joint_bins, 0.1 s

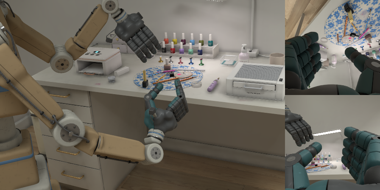R joints 27 3 38 151 -77 -49, 635 -74 131, 55 58 60, 75 -66 -5, 54, tips 0 -42 180, 43 38 183, 14 38 183, -14 38 183, -43 38 183. L joints 38 17 104 14 -106 -76, 659 245 208, 54 0 -84, 0 100 0, 64, tips 0 46 180, 43 -44 184, 14 -44 184, -14 -44 184, -43 -44 184. Torso joints 473. Camera 142 -1369 719, 26 88 -40, 94 -32 -9

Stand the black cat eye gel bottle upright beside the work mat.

done
